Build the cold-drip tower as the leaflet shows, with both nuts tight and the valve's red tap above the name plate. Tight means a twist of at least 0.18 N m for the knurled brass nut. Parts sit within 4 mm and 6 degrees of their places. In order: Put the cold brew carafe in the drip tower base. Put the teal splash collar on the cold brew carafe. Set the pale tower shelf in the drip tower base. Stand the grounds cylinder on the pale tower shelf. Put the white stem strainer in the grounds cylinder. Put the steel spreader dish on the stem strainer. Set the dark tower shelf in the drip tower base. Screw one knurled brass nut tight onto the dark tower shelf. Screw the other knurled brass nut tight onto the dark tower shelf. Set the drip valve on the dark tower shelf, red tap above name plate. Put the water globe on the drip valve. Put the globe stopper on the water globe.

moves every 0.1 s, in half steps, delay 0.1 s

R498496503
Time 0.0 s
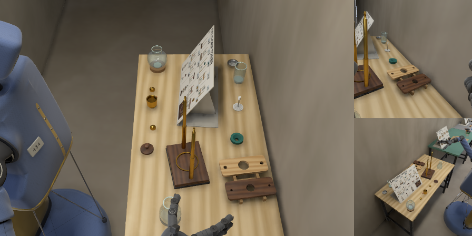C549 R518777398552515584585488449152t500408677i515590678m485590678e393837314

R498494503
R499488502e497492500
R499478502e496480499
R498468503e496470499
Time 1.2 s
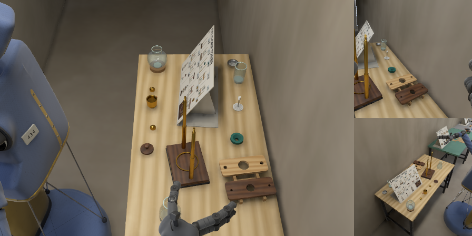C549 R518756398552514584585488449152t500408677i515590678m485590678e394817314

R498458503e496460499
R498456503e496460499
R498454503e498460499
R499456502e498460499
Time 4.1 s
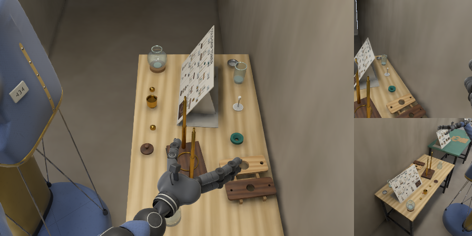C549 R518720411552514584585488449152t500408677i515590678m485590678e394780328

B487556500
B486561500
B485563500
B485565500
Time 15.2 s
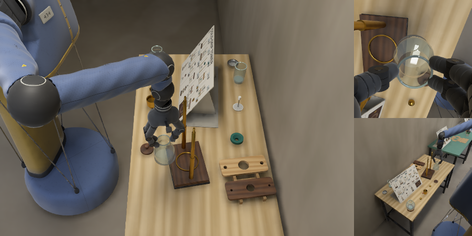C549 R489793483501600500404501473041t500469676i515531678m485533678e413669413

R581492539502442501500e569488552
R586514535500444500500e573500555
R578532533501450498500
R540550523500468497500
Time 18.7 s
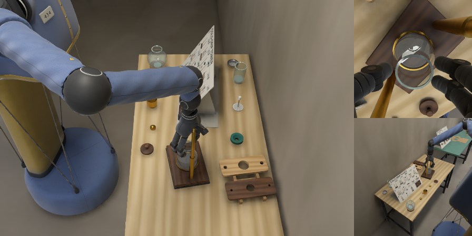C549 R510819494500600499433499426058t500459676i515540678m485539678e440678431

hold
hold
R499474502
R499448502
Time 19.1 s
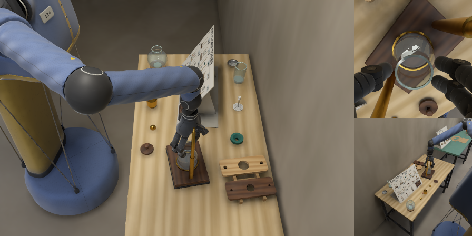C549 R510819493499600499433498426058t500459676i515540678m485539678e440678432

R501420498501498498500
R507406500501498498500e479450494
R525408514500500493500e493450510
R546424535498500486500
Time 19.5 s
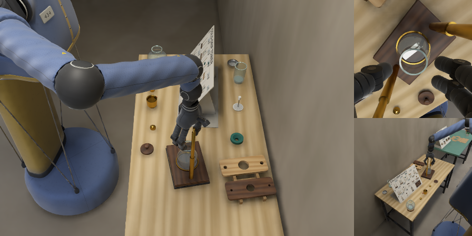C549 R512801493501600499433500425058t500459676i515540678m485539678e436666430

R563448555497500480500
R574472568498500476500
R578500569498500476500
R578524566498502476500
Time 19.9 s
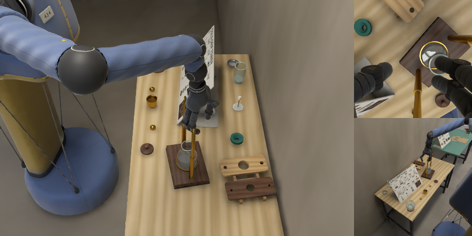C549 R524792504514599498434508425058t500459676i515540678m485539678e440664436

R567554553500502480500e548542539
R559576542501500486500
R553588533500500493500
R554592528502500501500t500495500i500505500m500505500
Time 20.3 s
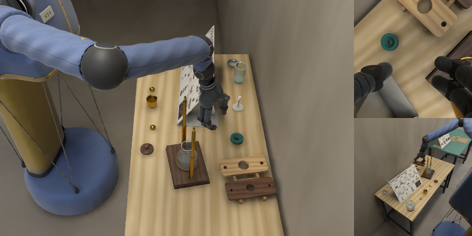C549 R542805516527596497435516426058t500459676i515540678m485539678e454675448

R563586530502498511500t500493500i500507500m500508500
R569578532501498518500
R568568533502498524500
R563562530502498527500
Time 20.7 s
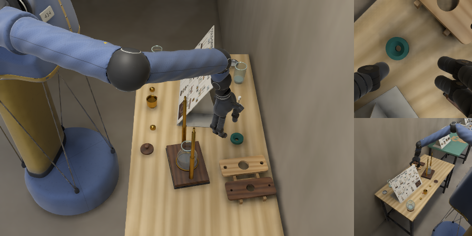C549 R554822521518598499434511425069t500453676i515545678m485545678e465685461

R552552524502498521500
R532544517499500514500
R516528509
hold
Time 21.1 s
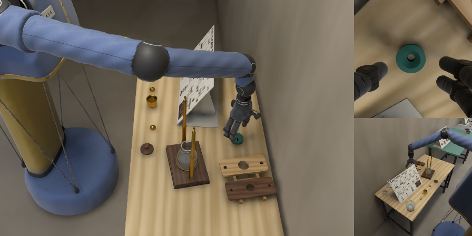C549 R566836527500600500434500425072t500452676i515546678m485547678e477699484

R499498502
hold
R499498502500500500500
R499498502
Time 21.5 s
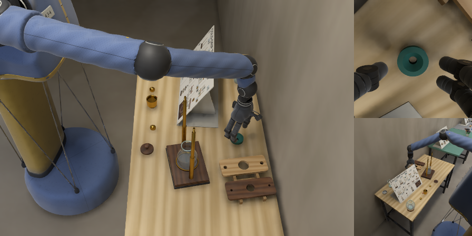C549 R566836527500600500434500425072t500452676i515546678m485547678e477699485

R498504503
R498526503
R498546503t500505500i500495500m500495500
R498550503
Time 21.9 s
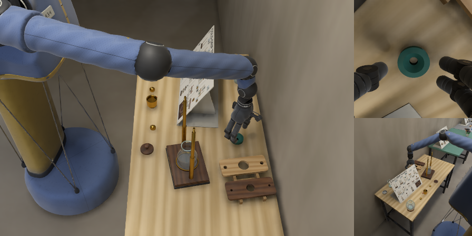C549 R566839527500600500434500425072t500452676i515546678m485547678e477701485

R499540504
R498522503t500505500i500495500m500495500
Rt500505500i500495500m500495500
hold
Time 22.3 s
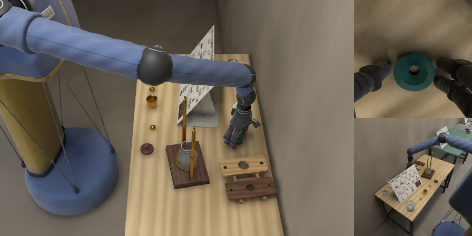C549 R566848527500600500434500425062t500457676i515541678m485542678e477708488

Rt500505500i500496500m500496500
R499498502t500505500i500496500m500496500
Ri500496500m500496500
Rt500501500i500500501m500500501
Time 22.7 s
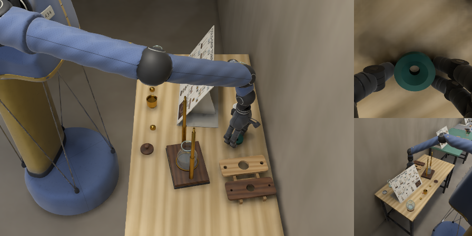C549 R566848527500600500434500425051t500463677i515536678m485537678e477708488

Rt500507498i500495499m500495499
Rt500515496i500489498m500489498
Rt500520494i500484496m500485496
hold
Rt500519494i500484496m500484496
R497490500t500519495
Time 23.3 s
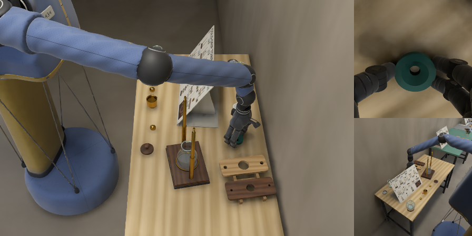C549 R566848527500600500434500425048t500465676i515536678m485536678e477708488

R490468497
R478444489e492456474
R456432472e481444443
R435430456500502500500
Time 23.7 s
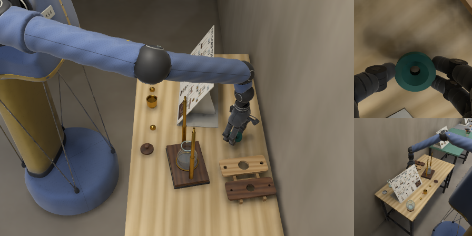C549 R563840525501600500434500425048t500465676i515536678m485535678e476702483

R426430452
R427428455
R428428459
R431426458
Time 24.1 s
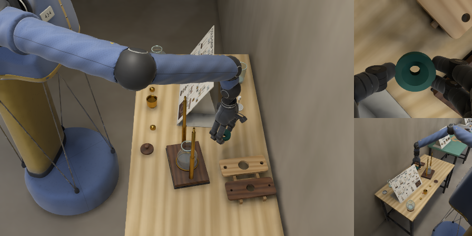C549 R547825515502600500433501425048t500465676i515536678m485536678e466688463

R431428453
R426434449
R417446450
R414458455e441470438
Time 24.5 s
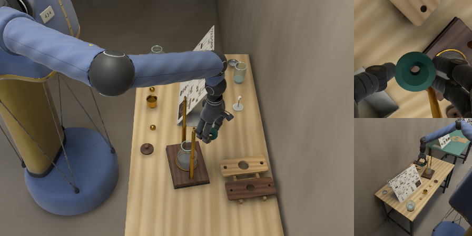C549 R529810503502600500433501425048t500465676i515536678m485536678e450675442

R409472464e442480441
R412484474e447490447
R430498480
R452508487
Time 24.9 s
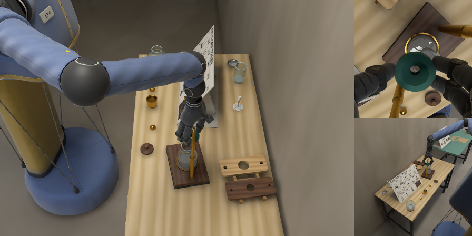C549 R511806496502600500433501425048t500465676i515536678m485536678e437671430

R476508495
hold
hold
hold
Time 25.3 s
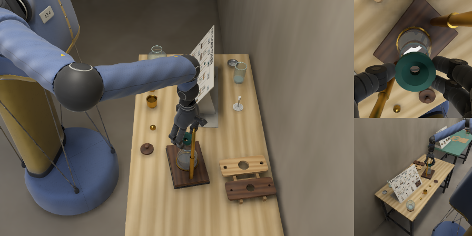C549 R508808495501600500433501425048t500465676i515536678m485536678e436672429

R505506496
R510516493
R509520494
R507516498
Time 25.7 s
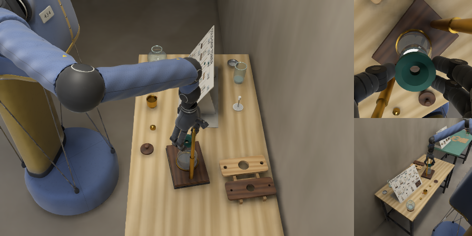C549 R510810493500600500433500426048t500465676i515536678m485536678e437674429

R502508501
R498504503
R498504503
R500504503500502500500
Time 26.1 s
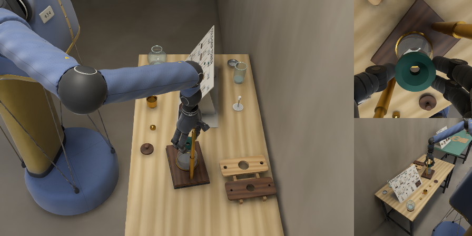C549 R511813493501600500433500425048t500465676i515536678m485536678e438675429

R500500503500514500500
R499500504500526500500
R495500504500532500500
R494500501500528500500
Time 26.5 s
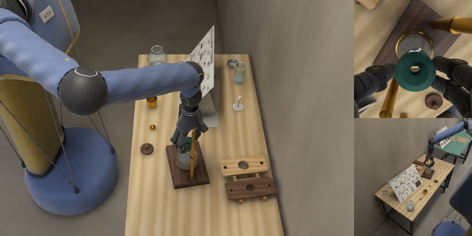C549 R511813493500600500424500435048t500465676i515535678m485536678e438677429

R497500498500504500500e500502500
R500498497500480500500
R502496501500470500500
R504496505500468500500
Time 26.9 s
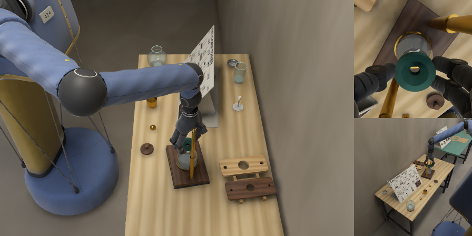C549 R510814493500600500425500434048t500465676i515535678m485535678e437677429

R500498507500468500500
R496500505500474500500
R496502502498496499500
R497504500498518499500
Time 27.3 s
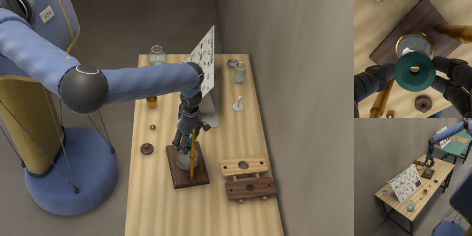C549 R511814493500600500440500420048t500465676i515535678m485535678e438676430

R497504500500516500500
R497502500500506500500
R499500502
hold
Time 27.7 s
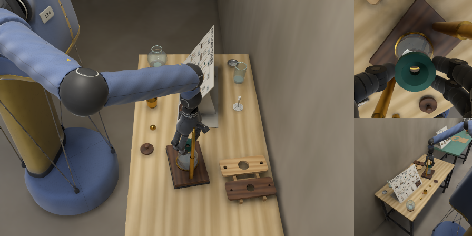C549 R511816493500600500433500426048t500465676i515535678m485535678e438677430

hold
Rt500514497i500488498m500488498
Rt500505499i500496499m500496499
Rt500499500i500501500m500501500
Rt500498500i500502500m500502500
Rt500497500i500503500m500503500
Rt500496500i500504500m500504500
Rt500493500i500506500m500506500
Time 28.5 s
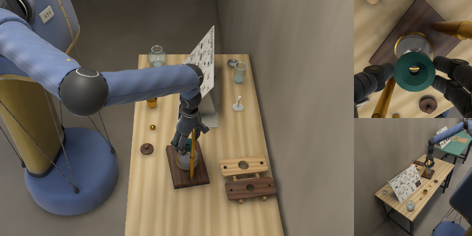C549 R511816493500600500433500426054t500462676i515538678m485538678e438678430

hold
Rt500496500
hold
hold
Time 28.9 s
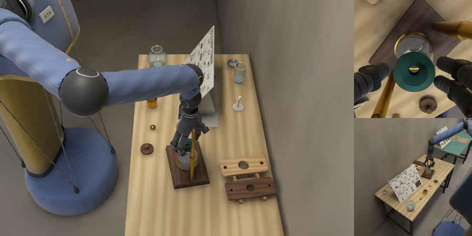C549 R511816493500600500433500426065t500456676i515543678m485543678e438678430

hold
R499476504
R501452506e493474500
R504428511e494458505
R511416518498496499500
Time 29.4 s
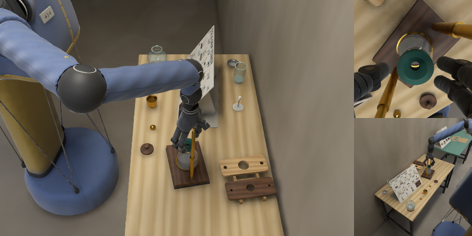C549 R511809493501600500433500426065t500455676i515543678m485543678e437674430

R527416530496488492500
R544430541495480484500
R556456539493474482500
R562482531495470484500
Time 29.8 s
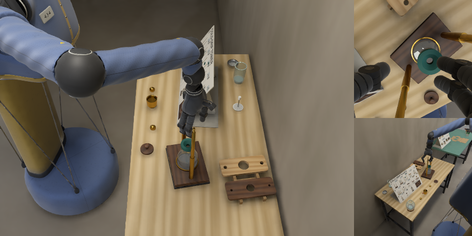C549 R521792501511599497444504417065t500455676i515543678m485543678e439663435

R565516517497468488500e530508527
R568546503496468492500
R569566492495468496500
R568576483496468499500t500495500i500505500m500505500
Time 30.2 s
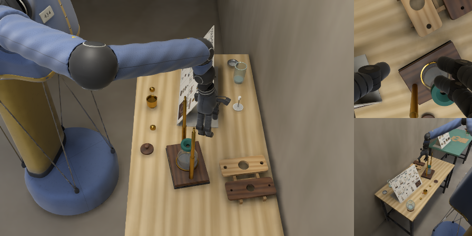C549 R536801502516599497467503406065t500455676i515543678m485543678e447667442

R567576478496468502500t500488500i500512500m500512500
R568572473498468503500
R571566469499468504500e541564536
R572564461498466506500i500503500e541576538
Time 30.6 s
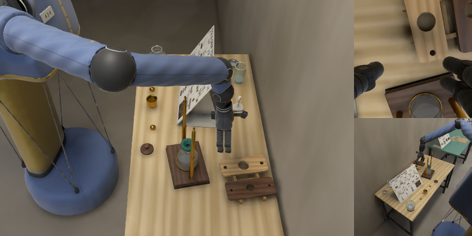C549 R550816497513599499488501401085t500445676i515553678m485553678e454675448

R570562460498466506500
R565560464498470506500
R546550475498480503500
R525538484499488502500
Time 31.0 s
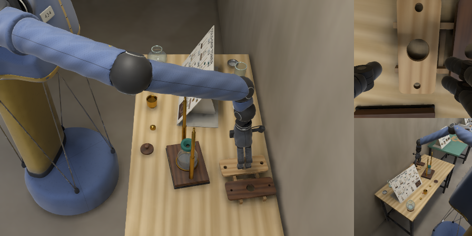C549 R565829489507600501512500401088t500444676i515555678m485554678e464688459

R509520492
hold
hold
hold
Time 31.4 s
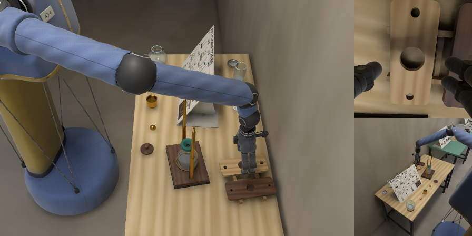C549 R567833488506600501515500401088t500444676i515555678m485555678e467693463

hold
hold
R499500502
R497500500
hold
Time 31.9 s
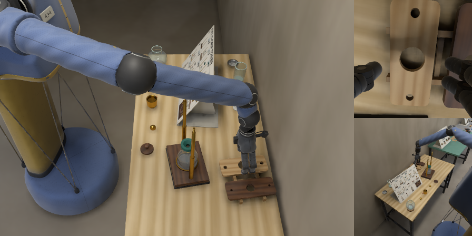C549 R567834488506600501515500401088t500444676i515555678m485555678e467693463

hold
hold
R498520506
R497544508
R496552505
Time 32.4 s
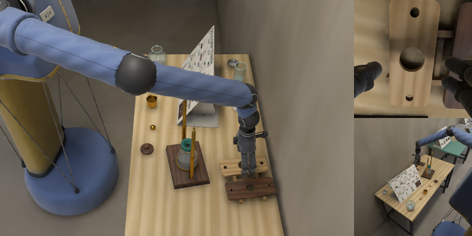C549 R567836488507600501515500401088t500444676i515555678m485555678e467694464

R499540502
R496522502
R499502502
hold
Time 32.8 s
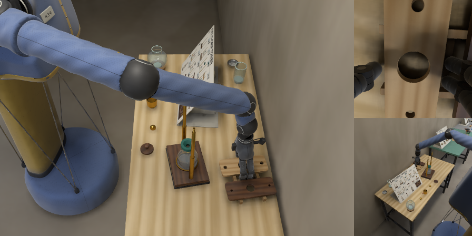C549 R567845488506600501515500401088t500444676i515555678m485554678e468701466

Rt500505500i500495500m500495500
Rt500506500
Ri500495500m500494500
Rt500505500i500495500m500495500
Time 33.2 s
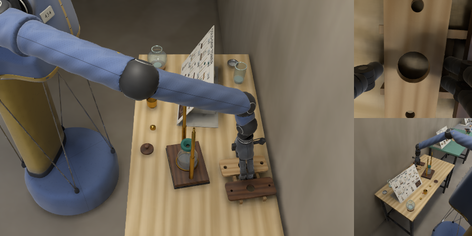C549 R567845488507600501515500401080t500448676i515551678m485551678e468701466

Rt500500501i500495500m500495500
Ri500499500m500500501
Rt500510499i500494500m500493500
Rt500521497i500487499m500487499
Rt500528494i500481497m500480497
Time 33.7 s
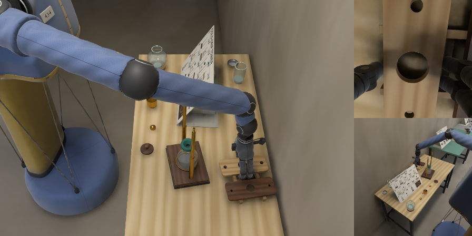C549 R567845488507600501515500401076t500450677i515548678m485548678e468701466

Rt500526495i500481497
Rt500527495i500479497m500478497
Rt500526495
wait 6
R493466502500506500500
R485436504500514500500
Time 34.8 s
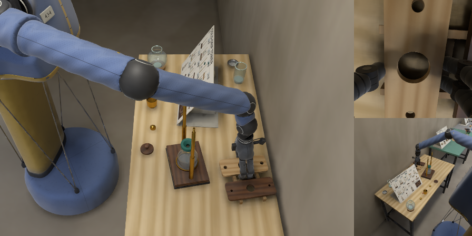C549 R567845488507600501515500401074t500452676i515548678m485548678e468701466

R472414501498530499500
R455406503500546500500
R451400505500556500500
R451400508502560501500
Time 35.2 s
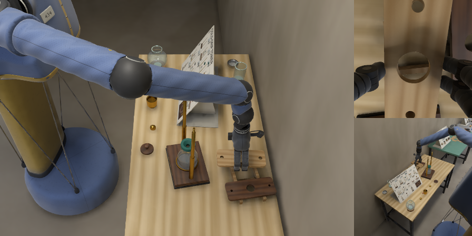C549 R559826488508600499487500401074t500452676i515548678m485548678e460687453

R455400513500558503500
R460396517500556503500
R460396520500558503500
R458398516500560503500e483456490
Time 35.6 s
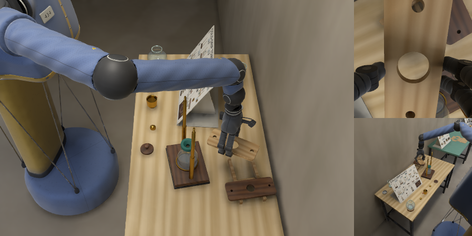C549 R551807491507600496451501413074t500452676i515548678m485548678e454680447

R456398512500558503500e481438496
R453398509500556503500e480428500
R451398505500552503500e476424499
R452400501500546503500e471426498
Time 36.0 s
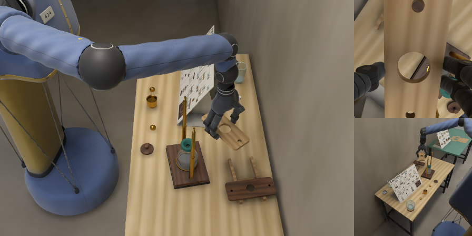C549 R542785493505600494418501443074t500452676i515548678m485548678e448666443

R453404499500540503500e468420503
R454414498499536504500e471430506
R463438500498530503500e479456502
R474466501499520502500e490484497
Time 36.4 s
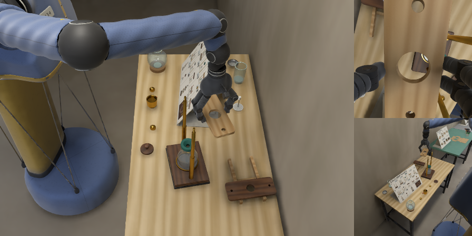C549 R531765492503600493404501471074t500452676i515548678m485548678e440649442

R487486500500510503500e497498498
hold
hold
hold
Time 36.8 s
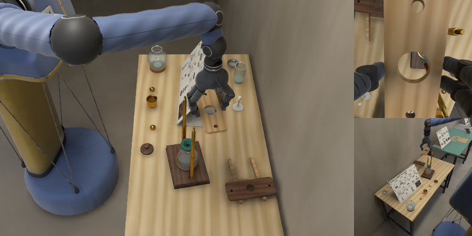C549 R528761492501600493402500481074t500452676i515548678m485548678e438646442

hold
hold
R475496506
R453498509
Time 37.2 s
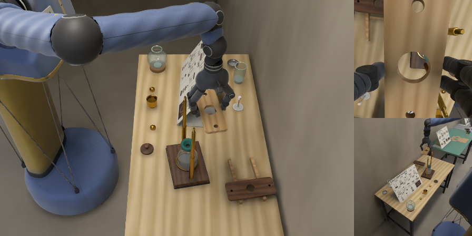C549 R528761492501600493402500481074t500452676i515548678m485548678e438646442

R439496511e471476486
R436498512e470470490
R442496514e475486486
R452502511e482500484
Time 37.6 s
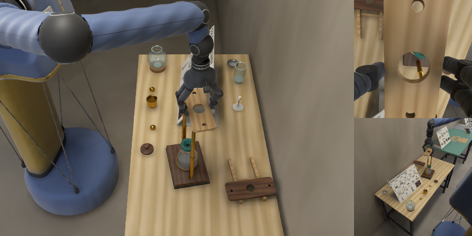C549 R516761494502600493402500481074t500452676i515548678m485548678e431641438

R472504507
R488508503500502503500
R496510502
R499512504
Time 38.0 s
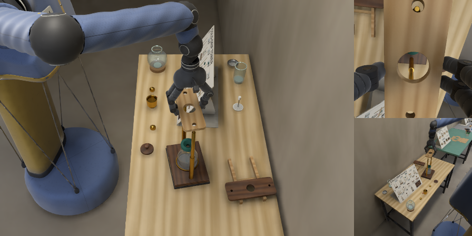C549 R510763495501600493402500481074t500452676i515548678m485548678e429641436

R498512503
R498514503
R498516503
R499514502
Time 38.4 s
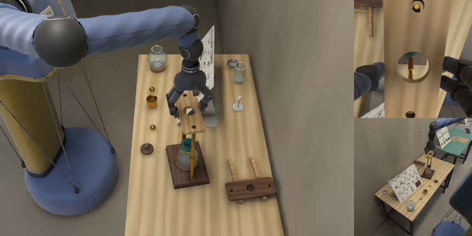C549 R510767495501600493402499481074t500452676i515548678m485548678e430644436

R499508502
hold
hold
hold
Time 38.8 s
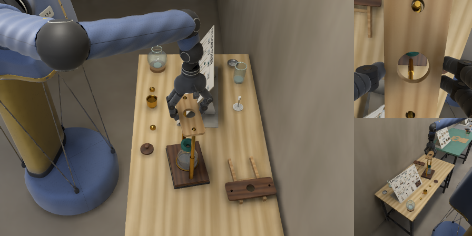C549 R510769495501600493402499481074t500452676i515548678m485548678e431645436

R498498503
hold
R499502502
R499504502
R498506503
